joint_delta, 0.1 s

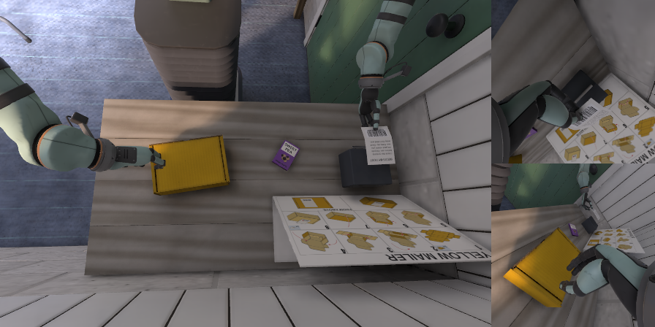R joints 122 39 -136 81 -1 44 68, 551 -69 914, 7 1 -100, -8 100 0, 22, tips 13 22 105, 18 56 105, 4 57 105. L joints -32 93 -4 108 -53 -23 -25, 435 542 877, 98 2 17, -17 0 98, 0, tips 12 -33 104, 16 -40 105, 5 -42 105. Torso joints 213. Base. Camera 671 124 1500, -20 7 -98, 1 100 7

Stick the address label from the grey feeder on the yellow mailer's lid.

R500501500501500499500501t500500500i500500500m500500500 L406511560545519453504501t505482493i501511495m499506497
